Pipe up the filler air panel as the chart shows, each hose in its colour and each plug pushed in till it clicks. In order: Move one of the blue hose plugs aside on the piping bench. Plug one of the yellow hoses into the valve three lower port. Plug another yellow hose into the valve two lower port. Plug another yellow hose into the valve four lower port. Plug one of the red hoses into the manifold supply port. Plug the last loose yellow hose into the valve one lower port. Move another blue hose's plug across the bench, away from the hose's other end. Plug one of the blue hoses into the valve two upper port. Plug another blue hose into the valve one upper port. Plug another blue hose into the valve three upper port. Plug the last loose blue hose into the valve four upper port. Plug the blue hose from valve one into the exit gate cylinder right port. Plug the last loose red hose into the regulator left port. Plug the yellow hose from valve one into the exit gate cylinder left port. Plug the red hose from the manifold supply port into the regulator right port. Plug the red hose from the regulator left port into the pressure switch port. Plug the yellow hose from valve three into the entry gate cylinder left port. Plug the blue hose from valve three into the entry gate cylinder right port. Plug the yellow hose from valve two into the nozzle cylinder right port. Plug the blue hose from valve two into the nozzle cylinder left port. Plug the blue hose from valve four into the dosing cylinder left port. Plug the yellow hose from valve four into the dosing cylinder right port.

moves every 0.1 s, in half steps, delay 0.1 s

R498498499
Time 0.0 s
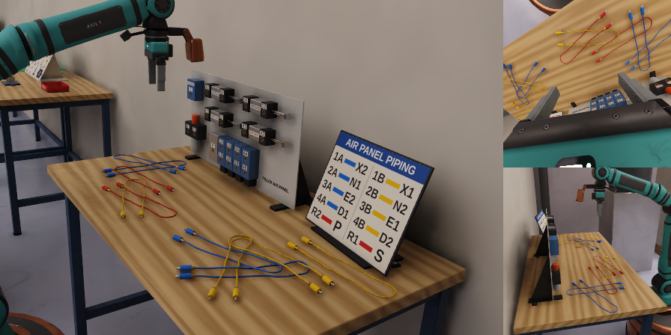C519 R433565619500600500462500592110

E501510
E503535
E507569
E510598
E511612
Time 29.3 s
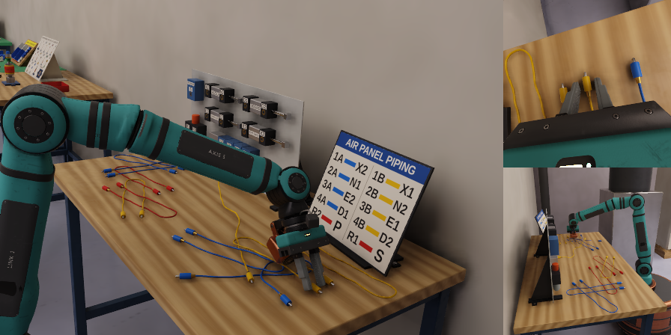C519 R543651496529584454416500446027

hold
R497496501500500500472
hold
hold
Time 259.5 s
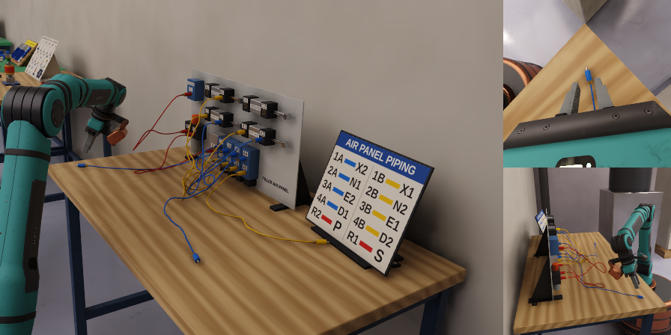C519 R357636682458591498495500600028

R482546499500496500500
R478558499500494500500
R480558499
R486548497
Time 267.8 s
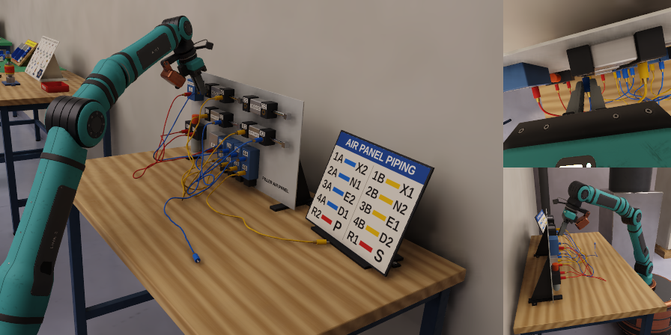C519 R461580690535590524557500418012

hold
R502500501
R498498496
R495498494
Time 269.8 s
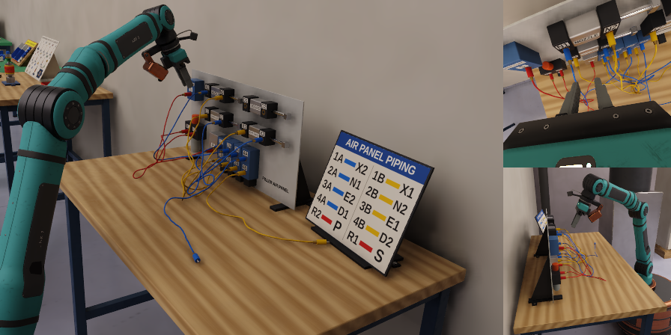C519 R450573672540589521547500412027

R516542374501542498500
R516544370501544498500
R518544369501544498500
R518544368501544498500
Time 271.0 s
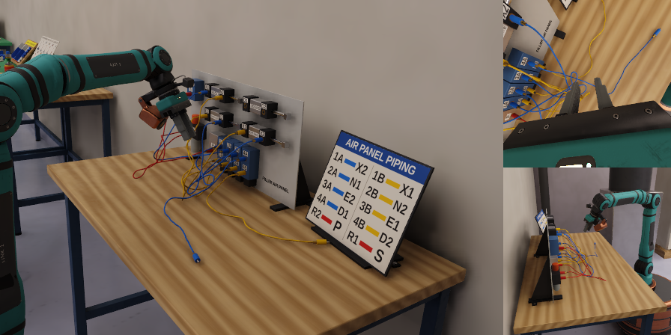C519 R460599601547587483466500406027

R516544370499544498500
R516544369497544499500
R517544372496544498500
R518544371496546498500
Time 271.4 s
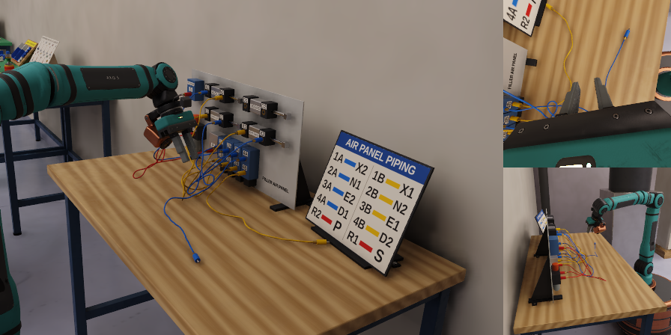C519 R464608577541586470441500420027

R517544371499546498500
R516544370499544499500
R517544371499544499500
R516542374496542499500
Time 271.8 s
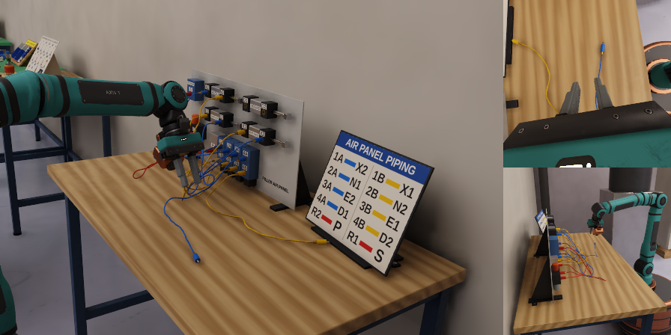C519 R467617553532585459420501440027

R516544382496540499500
R515554402497534498500
R511564422498528499500
R505564454
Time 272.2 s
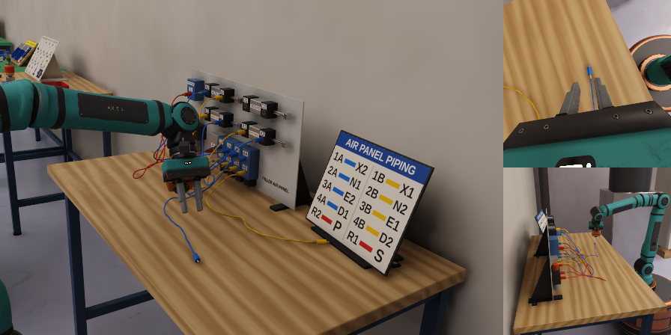C519 R470627533521584450408501461027

R503554477500508500500
R500532494
hold
hold
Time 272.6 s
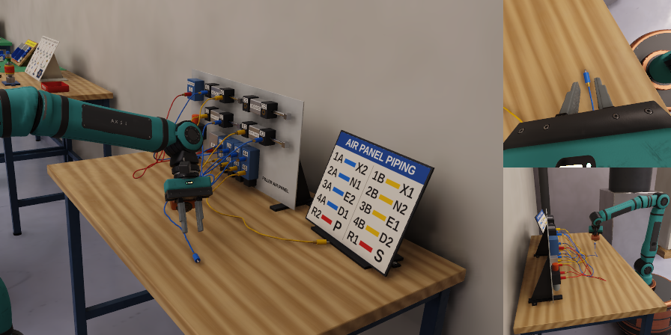C519 R471636528518584449406500467027

R498498499
hold
R499502497
R503516491
R509536482
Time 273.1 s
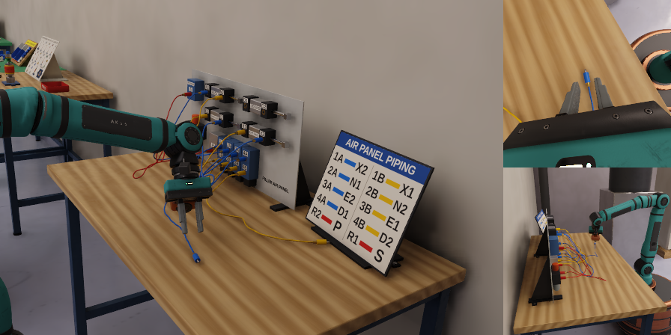C519 R471636528519584449406500466027

R513554477
R513562477
R508554484
R503540491500500500500
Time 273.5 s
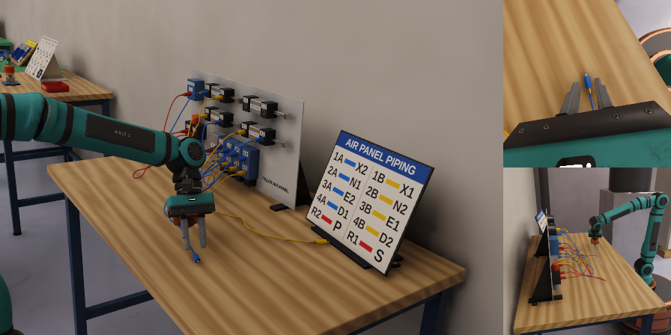C519 R473647524518584449406500466027

R499522496
hold
hold
hold
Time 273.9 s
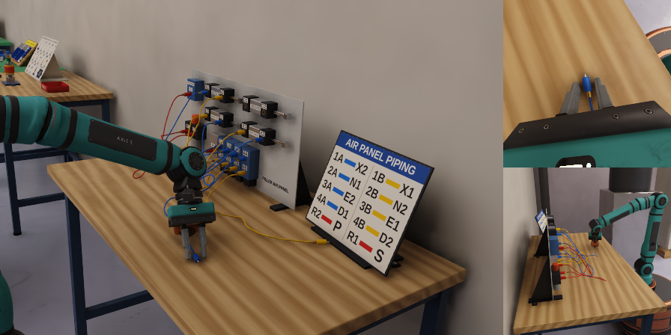C519 R473651524518584449406500466027

R498496499500500500472
hold
hold
hold
hold
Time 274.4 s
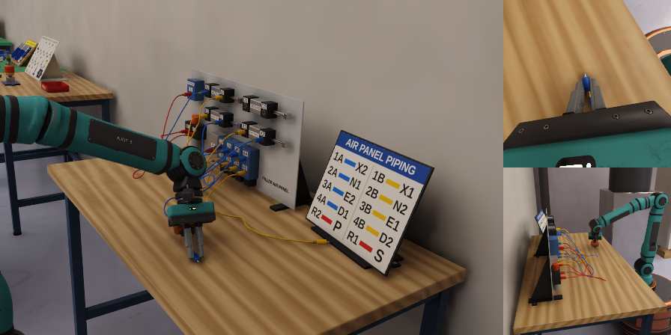C519 R473651524518584449406500466012

hold
R498478499
R498454499
R498424499
R499406502
R501394509498496499500
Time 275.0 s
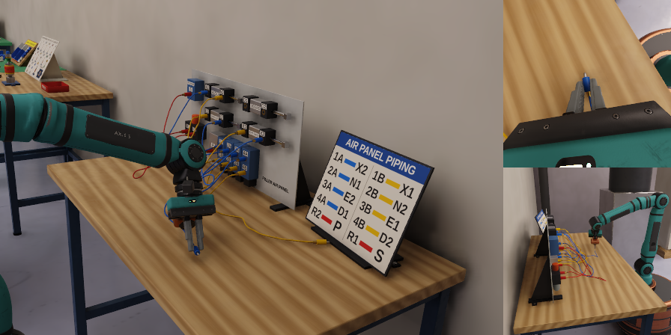C519 R473644524518584449406500466012

R501392520498490499500
R501394537498482499500
R502402550500474500500
R504414567500466500500
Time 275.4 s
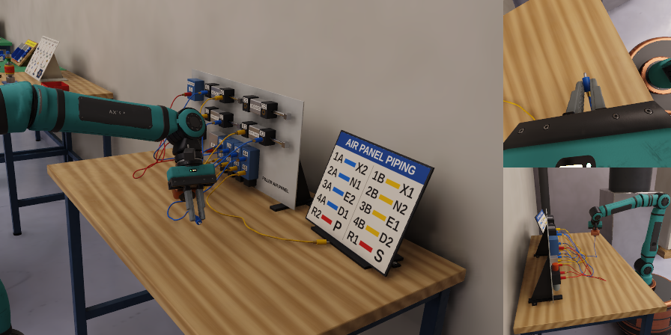C519 R474624527521584450408500461012

R506426580500460500500
R508438593500454500500
R507446600500452500500
R507450600500450500500
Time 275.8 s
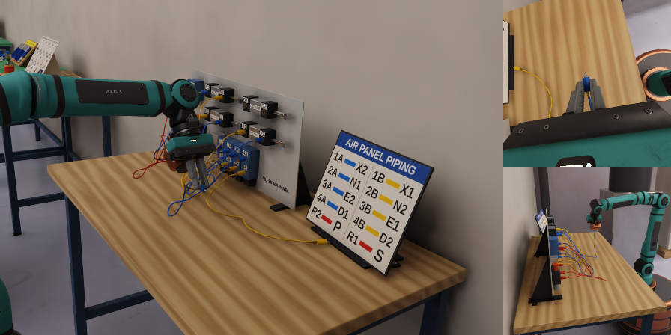C519 R475611539531584455418500443012

R505452600501448499500
R505452601501448499500
R507452600502448499500
R508452601500450500500
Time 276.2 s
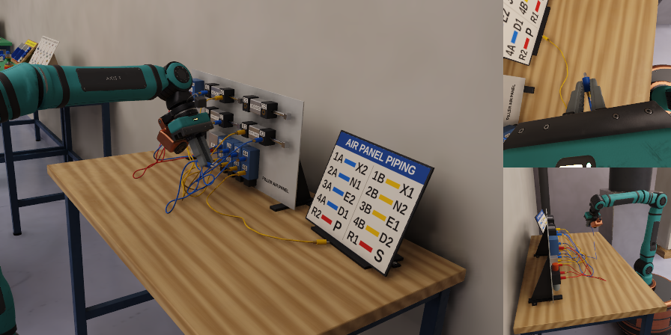C519 R476601561545584469444500417012

R507452602500450500500
R505452601502450499500
R508452600502448499500
R508450600502448499500
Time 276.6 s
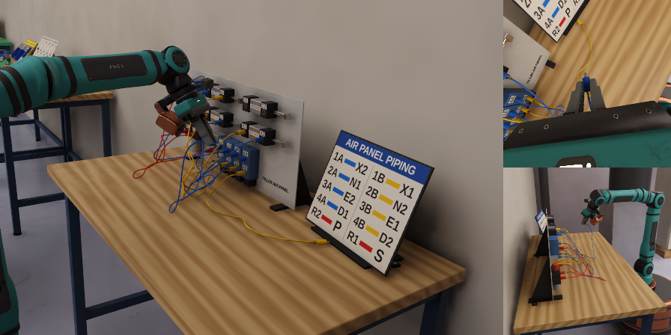C519 R478593578552584482469499405012

R508450600502448500500
R507450600502450500500
R507450600502450500500
R507452600502450500500
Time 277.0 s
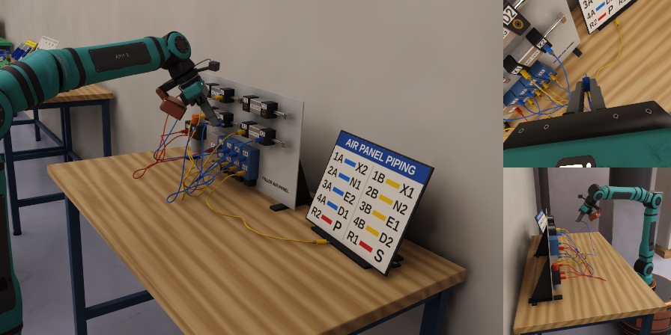C519 R479584599554584502505500400012

R507452600502448500500
R506452595502450498500
R508456592501452498500
R513470582501460498500
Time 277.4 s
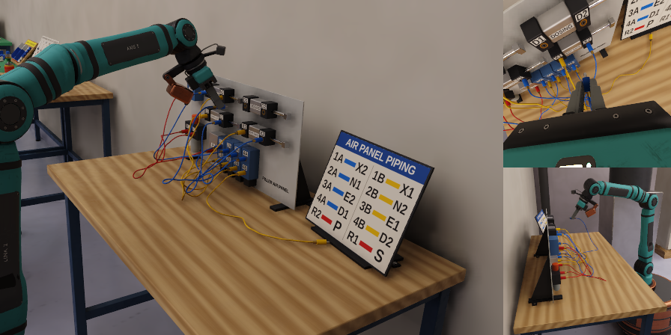C519 R480575618550584520537500407012

R519492571500468500500
R529522553502480501500
R536548540
R537556527
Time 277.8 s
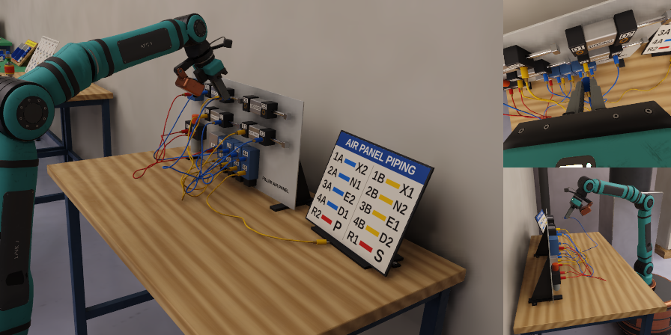C519 R484573632545584530556499417012

R528546519
R516526509
hold
hold
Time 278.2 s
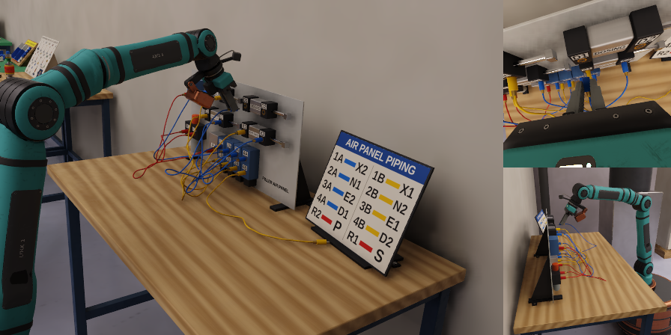C519 R490582637544584531557500418012

hold
hold
hold
hold
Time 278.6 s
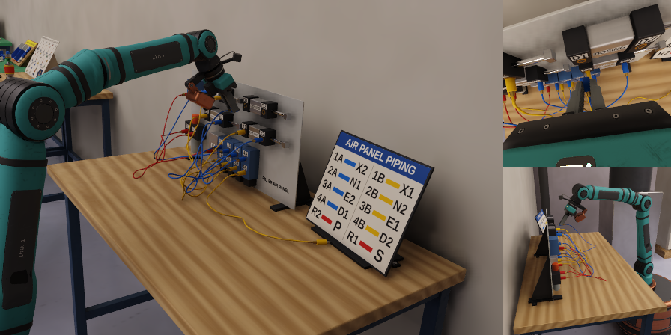C519 R490583637545584531557500418012

hold
hold
hold
hold
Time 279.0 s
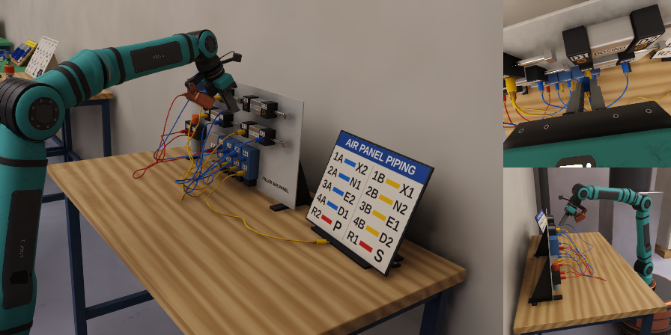C519 R490583637545584531557500418012

hold
hold
hold
hold
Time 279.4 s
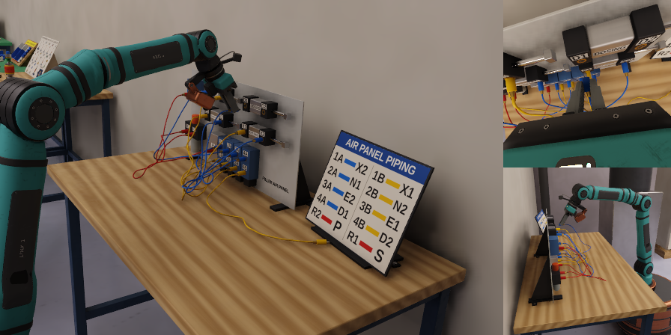C519 R490583637545584531557500418012

R503490502501500498500
R508482506502498497500
R513482506
R511486505
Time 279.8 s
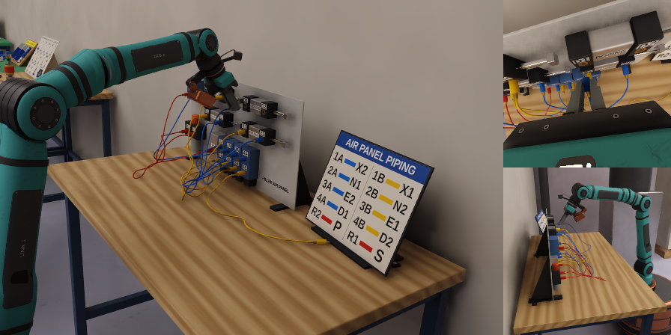C519 R491581638545583532557500418012

R509492504
R509494504
R509498504
R509498504
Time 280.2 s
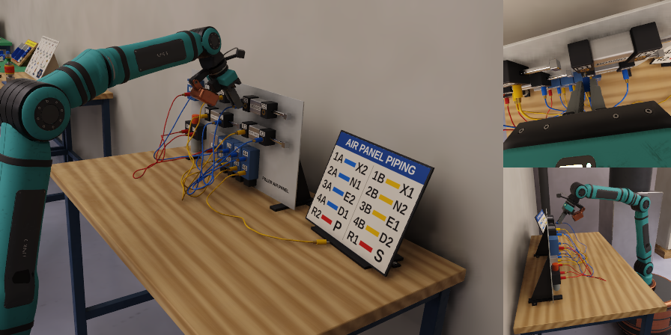C519 R493580639545583532558500418012

R509498504
R509498504
R511498505501500498500
R511498508
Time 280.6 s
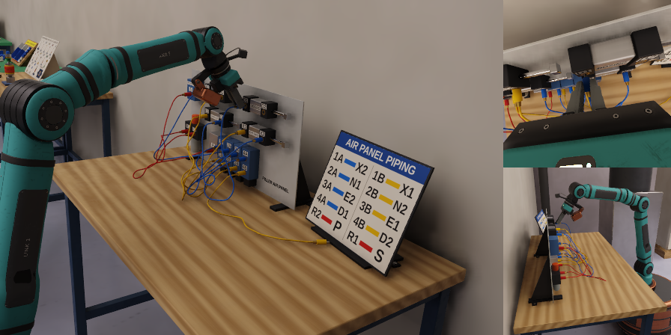C519 R494580640545584531557500418012

R511500508
R513500509
R513500506
hold
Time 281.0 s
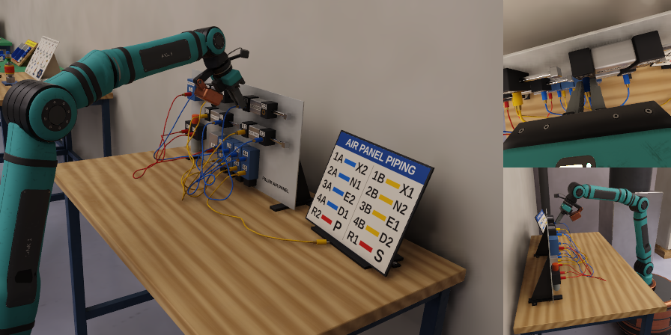C519 R496580641545583531557500418012

R503498500
R495496497
hold
hold
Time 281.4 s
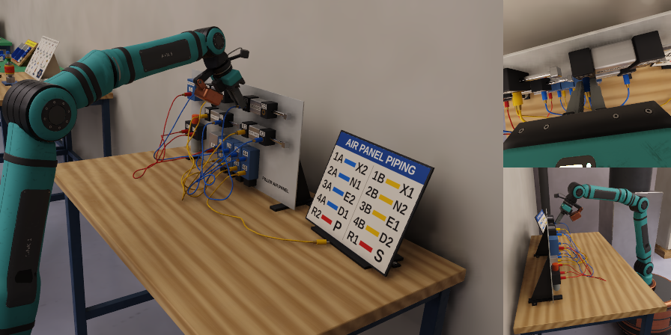C519 R496580641546583531557500418012

R496496495500500500515
hold
hold
hold
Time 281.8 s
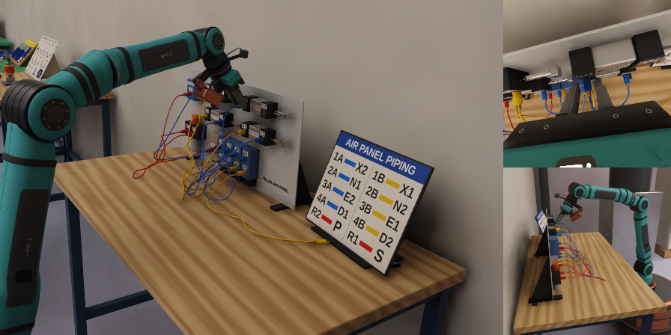C519 R495580641546583531557499418027

R498494496
R488482489
R475466480
R455452466
R446448455
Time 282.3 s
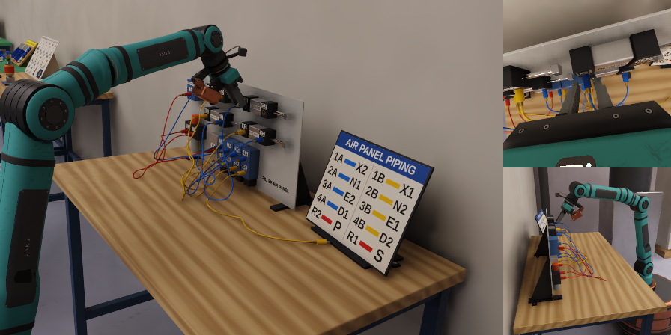C519 R494578640546583531557499418027

R457466446502502501500
R481488436502506501500
R517518429500510500500
R544538421500512500500
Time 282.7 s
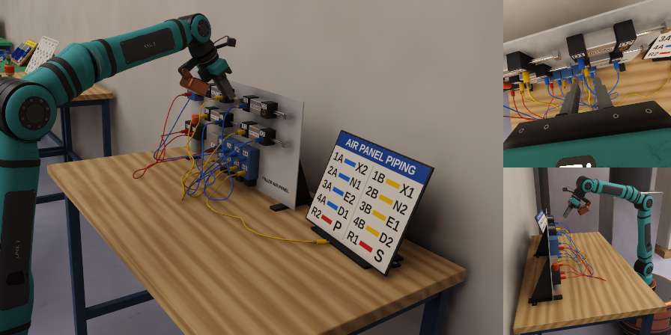C519 R486571630546583531556500417027

R565556411500514500500
R573562402500516500500
R577566397499516502500
R576566396499518502500
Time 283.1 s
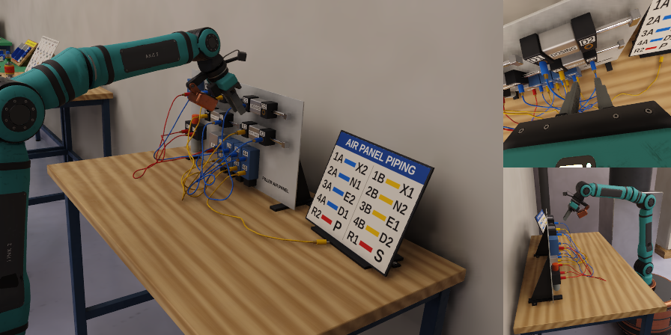C519 R497581615549583528549500413027

R577568396498518499500
R578568396498518499500
R578568397498518499500
R579568397500518500500
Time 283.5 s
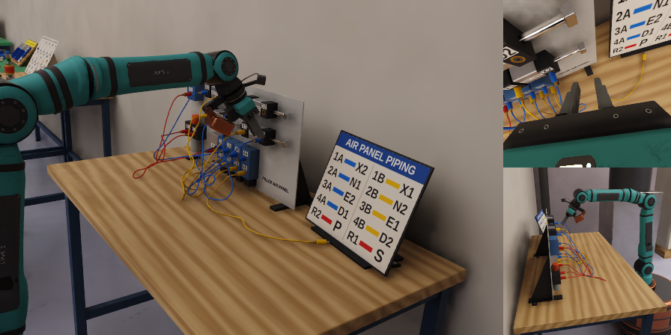C519 R511594596551583522539500408027

R577568397500518500500
R578568396500518500500
R579568396498518499500
R579568396498518499500
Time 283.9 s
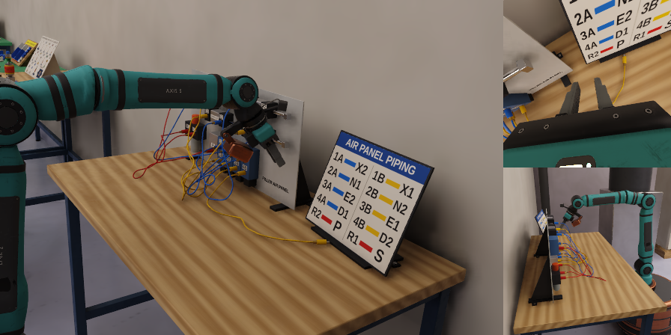C519 R526607577553583516529501404027

R577566401498518499500
R572566406500516500500
R562574421500514500500
R546580437500510500500
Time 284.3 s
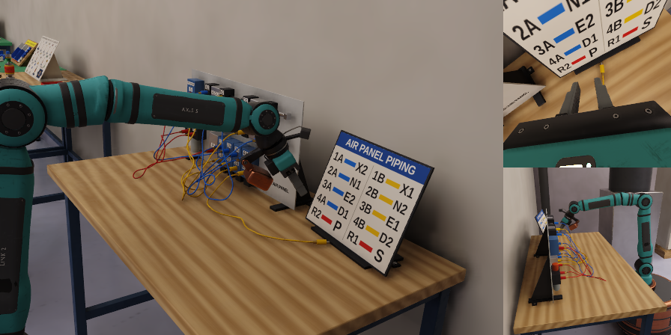C519 R540620559554584510518500402027

R526574464498506500500
R511556481498504500500
R503532494
hold
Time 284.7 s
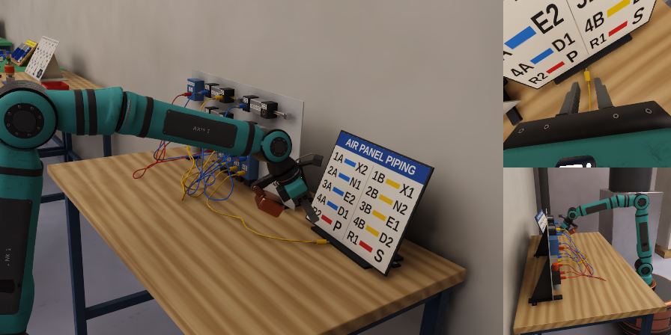C519 R547634551554584508514500401027

hold
hold
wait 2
R506510503500500498495
R513524506501502496500
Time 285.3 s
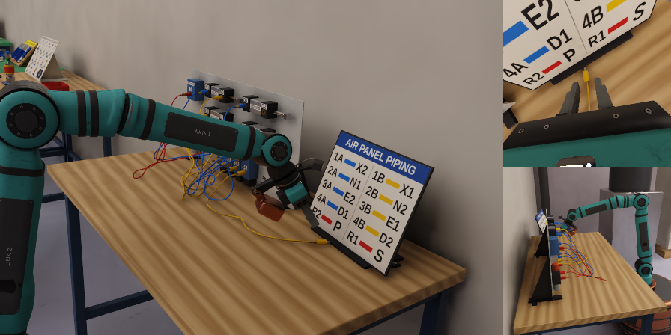C519 R547636550554584507513500401027

R523542509501504492500
R527550510501506490500
R523550507
R516544504502502496500
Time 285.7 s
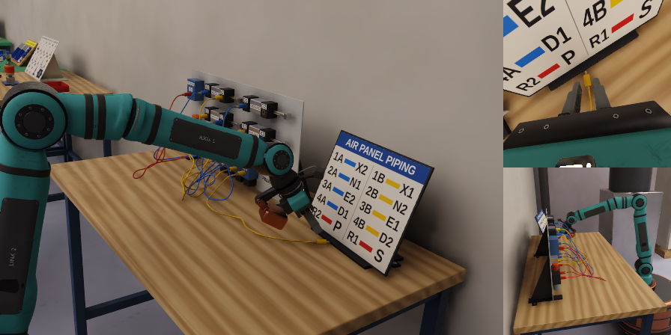C519 R550641552557582506512500401022

R508532501
R504524500500500498500
R500516500
hold
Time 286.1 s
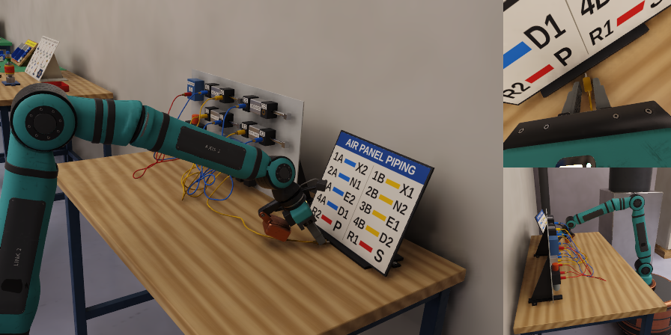C519 R554650553559580506510500401022

hold
hold
R498498500500500500477
hold
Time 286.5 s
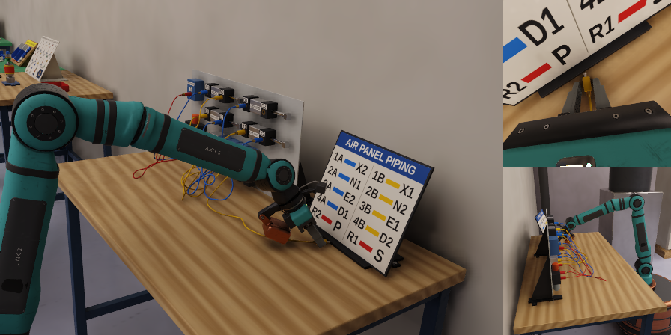C519 R554651553559580506510500401022

hold
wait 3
R486484497
R470468495
R450444495
